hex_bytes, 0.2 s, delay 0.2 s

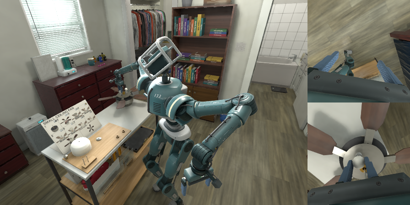R -386 733 1572, 1 100 1, -66 0 75, 32. L 160 675 427, -1 100 0, -94 -1 -34, 110. Base. Camera 906, -2 49 87, 100 4 0

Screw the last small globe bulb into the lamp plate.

8038018047FB7EFC7EBB8800800800800800800000800800800
